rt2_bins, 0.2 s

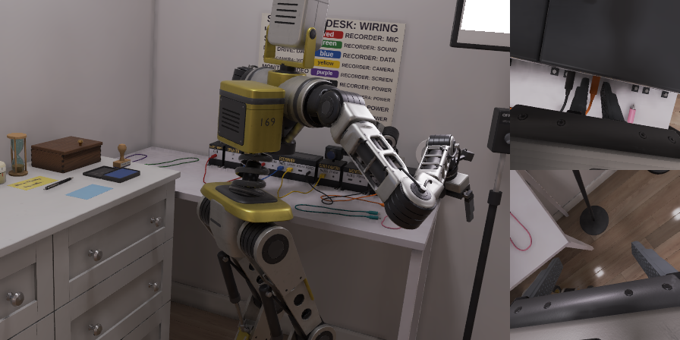R 385 -321 882, 46 8 -88, 17 -99 0, 110. L 619 137 794, 34 24 -91, 58 -82 0, 20. Base. Camera -848 -1244 1346, 53 81 -26, 85 -53 8

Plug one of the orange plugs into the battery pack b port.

0 128 128 128 128 128 128 0 128 128 128 128 128 128 197 128 128 128
